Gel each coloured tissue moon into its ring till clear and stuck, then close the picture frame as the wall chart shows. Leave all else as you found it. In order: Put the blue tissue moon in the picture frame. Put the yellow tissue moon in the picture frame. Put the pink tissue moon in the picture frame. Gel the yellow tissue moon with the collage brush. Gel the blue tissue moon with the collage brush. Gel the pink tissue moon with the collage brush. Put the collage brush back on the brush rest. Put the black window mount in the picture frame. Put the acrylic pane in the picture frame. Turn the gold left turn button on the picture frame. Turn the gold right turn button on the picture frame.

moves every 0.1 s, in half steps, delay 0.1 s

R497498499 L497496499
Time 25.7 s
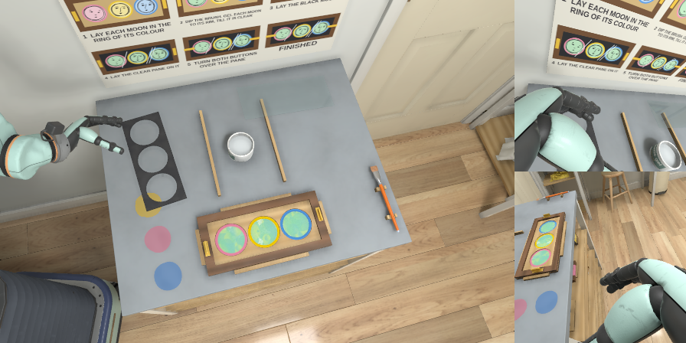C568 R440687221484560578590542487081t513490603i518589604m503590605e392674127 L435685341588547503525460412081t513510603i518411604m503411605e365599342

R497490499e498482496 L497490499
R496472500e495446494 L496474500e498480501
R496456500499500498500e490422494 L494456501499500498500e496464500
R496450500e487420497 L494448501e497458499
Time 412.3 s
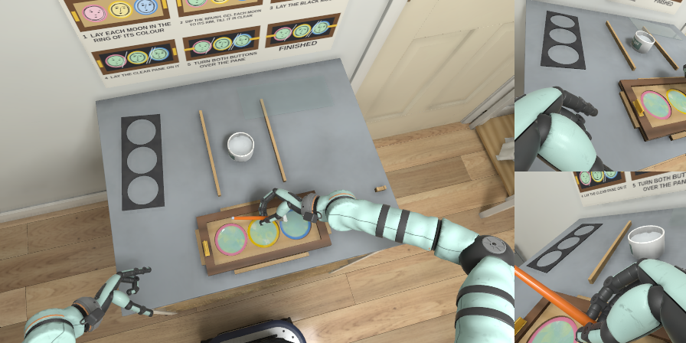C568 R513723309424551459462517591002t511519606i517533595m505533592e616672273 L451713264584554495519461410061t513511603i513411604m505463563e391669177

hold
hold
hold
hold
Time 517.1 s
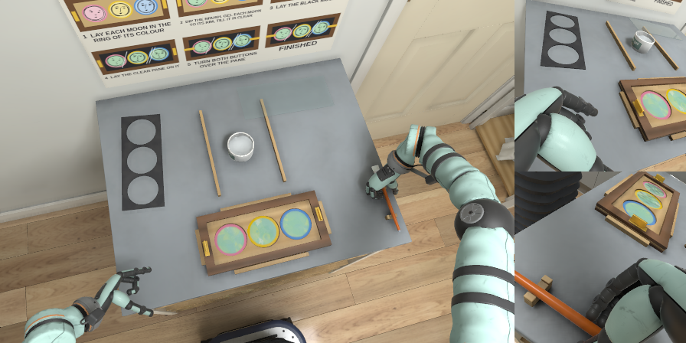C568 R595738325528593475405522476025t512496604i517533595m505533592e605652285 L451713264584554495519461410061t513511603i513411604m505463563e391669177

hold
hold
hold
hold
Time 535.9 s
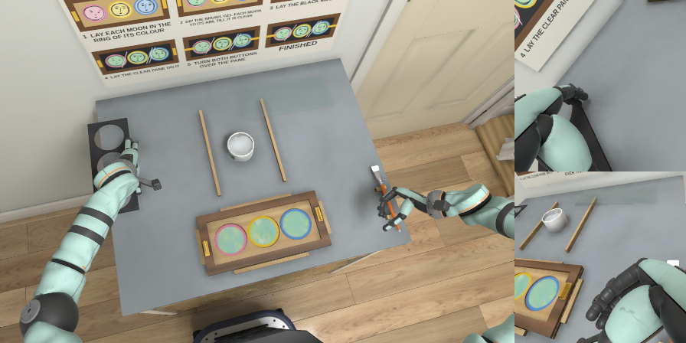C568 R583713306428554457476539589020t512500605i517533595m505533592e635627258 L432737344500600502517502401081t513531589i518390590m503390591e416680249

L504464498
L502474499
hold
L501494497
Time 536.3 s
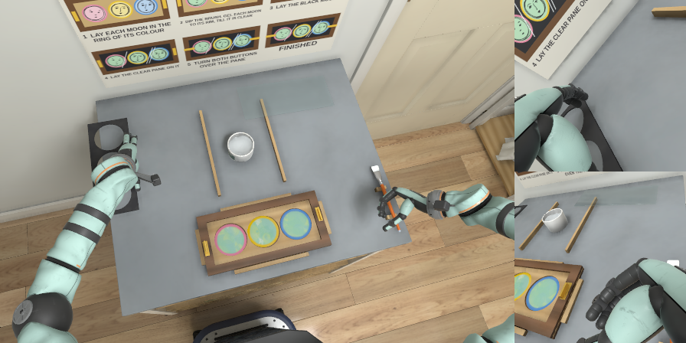C568 R583713306428554457476539589020t512500605i517533595m505533592e635627258 L433732344500600502517502401081t513531589i518390590m503390591e415679249

hold
hold
hold
Lt500498502i500503502m500501501
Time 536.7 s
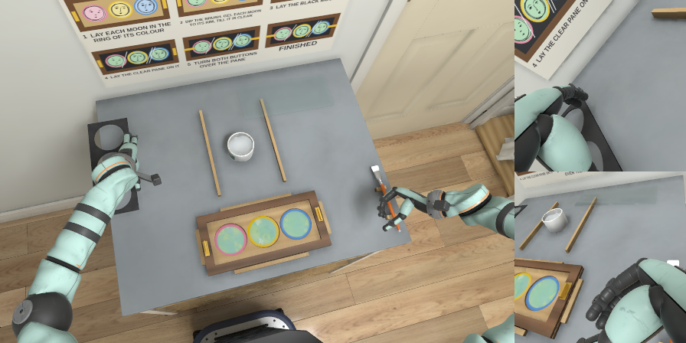C568 R583713306428554457476539589020t512500605i517533595m505533592e635627258 L433732344500600502517502401081t513531589i518390590m503390591e415679249

Lt500493507i500509508m500506505
Lt502487511i500512510m500512510
Lt500483511i500519512m500513510
Lt501486508i500514508m500514509
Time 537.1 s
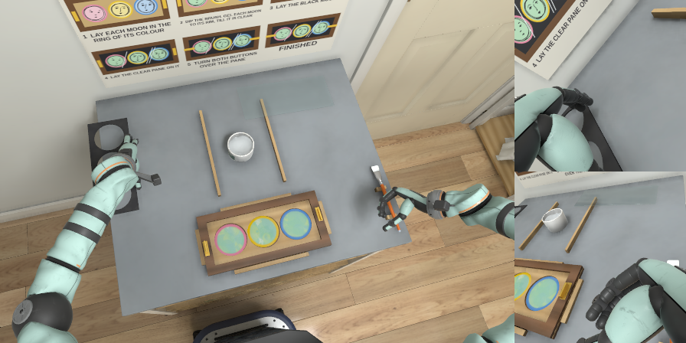C568 R583713306428554457476539589020t512500605i517533595m505533592e635627258 L433732344500600502517502401081t514520599i518402600m503400600e415679249

Lt500491504m500510506
Lt499496502
Lm500503501
L496498497t499496501i500503501m500504500
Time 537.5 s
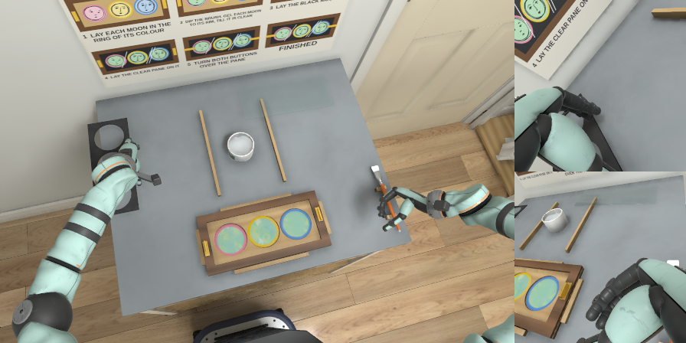C568 R583713306428554457476539589020t512500605i517533595m505533592e635627258 L433732344500600502517502401081t513511603i517412605m503410605e415679249

L492496497499492494500t499491501i500508501m500509500
L487494495499484485500t500487501i500511500m500512500e496494500
L482494495499480480500t500487500m500512500
L482494495500478478500t500488500i500505498m500512500
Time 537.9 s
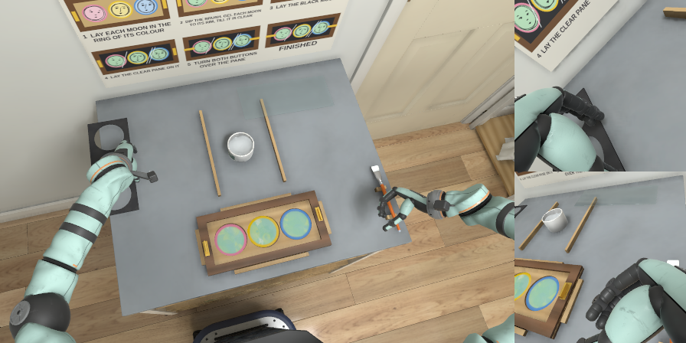C568 R583713306428554457476539589020t512500605i517533595m505533592e635627258 L431731344509600501527499404062t513498605i517424606m504422605e414678249

L481496494499476476500t500489500i500507499m500512500
L479494495499474476500t500494500i500505500m500505500
L479494495500474478500t500496500i500505500m500505500
L479494495500476478500t500501500i500502500m500501500
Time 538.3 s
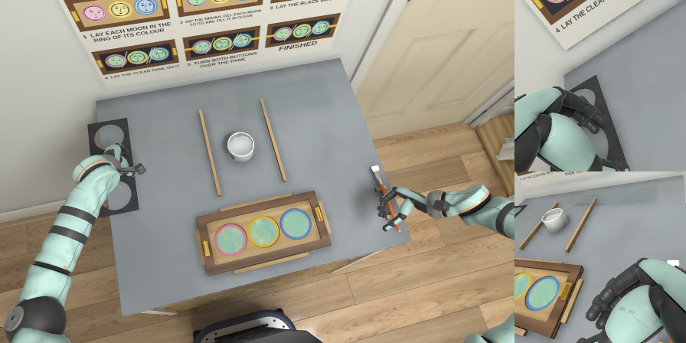C568 R583713306428554457476539589020t512500605i517533595m505533592e635627258 L428731343525597504542493410045t513489605i517430605m504431605e413679247

L479496495499476476500t500495500i500503500m500502500
L479496495499476476500t500499500m500502500
L481494494497476477500t500496500i500503500
L481494494497474477500t501489498i500508499m500505499
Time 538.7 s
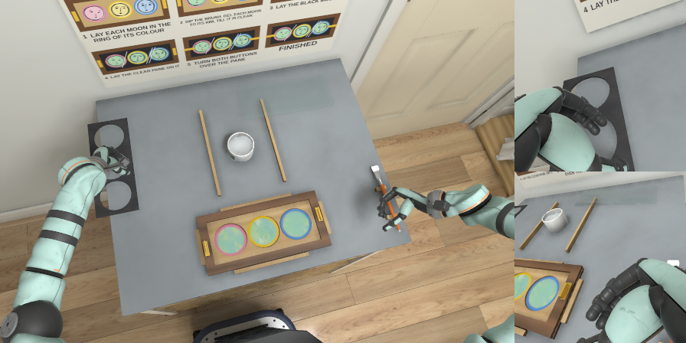C568 R583713306428554457476539589020t512500605i517533595m505533592e635627258 L424730343543590509558481420040t513486605i517433605m504434605e411679245

L481496494500474478500t500501500i501501500m499500500
L481496494500476478500m500499500
L481494494500476478500
L480496492500476478500i500499500
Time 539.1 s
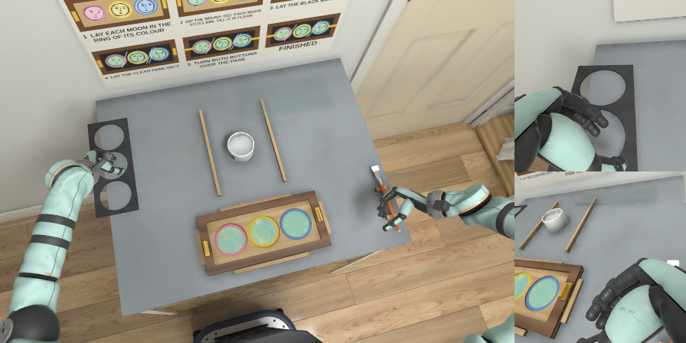C568 R583713306428554457476539589020t512500605i517533595m505533592e635627258 L420729342555581519568469433038t513486604i518435605m503435605e409681243

L480496492499476476500
L481496494499474476500
L483496493497474477500
L483496493498476479500
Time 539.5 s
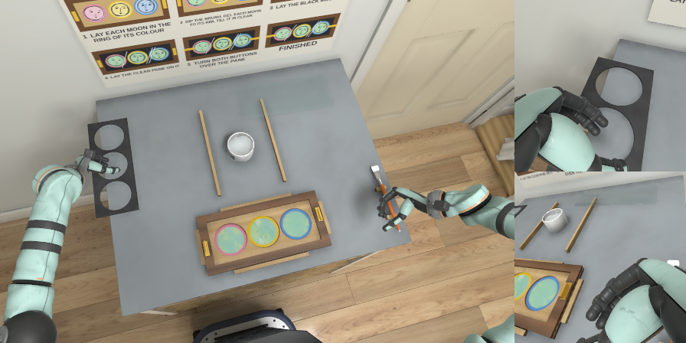C568 R583713306428554457476539589020t512500605i517533595m505533592e635627258 L417729341564572528572457446039t513487605i518435605m504435605e408681241

L483496493500476478500
L482496495499476476500
L483496493499476476500
L483496493500474478500
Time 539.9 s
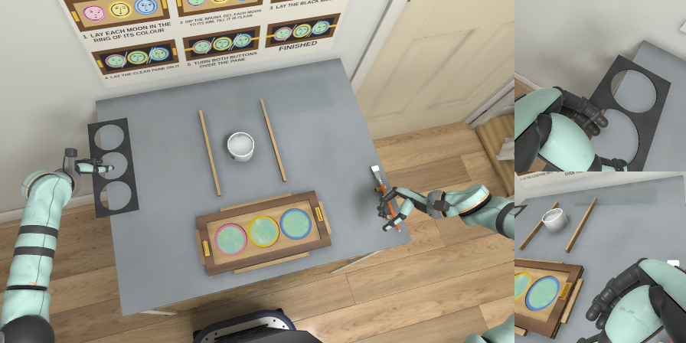C568 R583713306428554457476539589020t512500605i517533595m505533592e635627258 L413728341570559542572442462039t513487605i518435605m504435605e407683239

L483496493500474478500
L483496493499476476500
L483496493499476476500
L484496495500474478500
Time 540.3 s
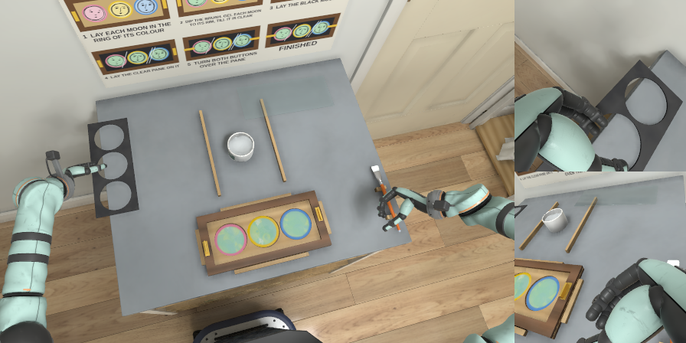C568 R583713306428554457476539589020t512500605i517533595m505533592e635627258 L409728340570548553567431474039t513487605i518435605m504435605e406684237

L486496494498476479500
L485496492497476477500
L483496493499476476500
L486496494500476478500
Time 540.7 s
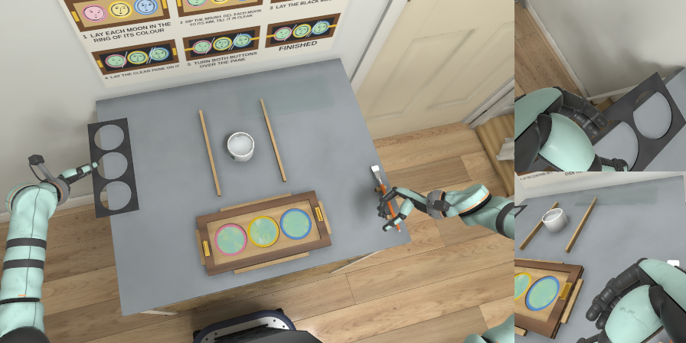C568 R583713306428554457476539589020t512500605i517533595m505533592e635627258 L406727340566536566557419487039t513487605i518435605m504435605e405685235

L486494494500474478500
L486496494499474476500
L486496494499476476500
L486498494500476478500e495500494
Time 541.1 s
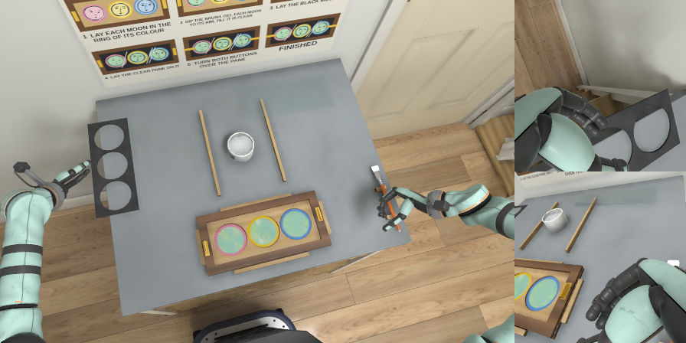C568 R583713306428554457476539589020t512500605i517533595m505533592e635627258 L402726339556524579541409499039t513487605i518435605m504435605e405687232

L487510495498476479500e499502498
L487522500498478479500
L491534504499484485500
L496542506501490493500
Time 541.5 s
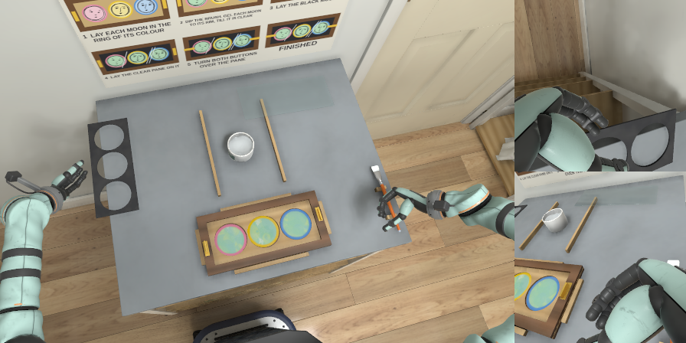C568 R583713306428554457476539589020t512500605i517533595m505533592e635627258 L399731340546517587526404505039t513487605i518435605m504435605e406688232

L498540505501496497500
L499532503
L500516500
hold
